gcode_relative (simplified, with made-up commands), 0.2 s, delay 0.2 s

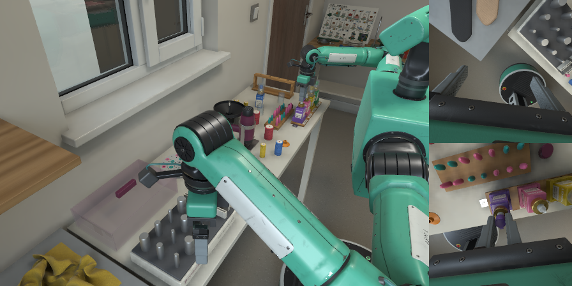R 366 -481 131, 0 1 -100, -21 -98 -1, 17. L 419 556 314, 1 1 -100, 35 -94 -1, 110. Base. Camera 252 912 783, 31 -77 -56, -93 -37 0

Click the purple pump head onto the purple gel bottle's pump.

T1 G91 G1 X0.3 Y-0.2 Z7.5 A0.0 B-0.1 C0.2 S0.5
T2 G91 G1 X0.4 Y-0.4 Z0.0
